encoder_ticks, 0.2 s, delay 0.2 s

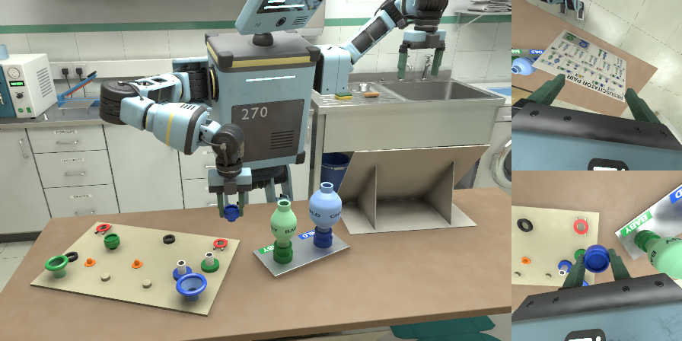R joints 109 46 -109 109 91 -76 75, 433 -227 150, 0 0 -100, 23 97 0, 42. L joints 8 130 22 104 133 -95 25, 339 391 463, 0 0 -100, 0 100 0, 110. Torso joints 504. Base. Camera 1298 -424 700, -86 27 -43, 30 95 -1
3291,2577,804,3290,3085,1188,2899,42,2139,3522,2303,3237,3559,970,2337,110,504,0,0,2048

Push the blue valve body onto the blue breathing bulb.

3336,2423,865,3217,3172,1129,2970,32,2138,3521,2302,3237,3558,971,2337,110,505,0,0,2048
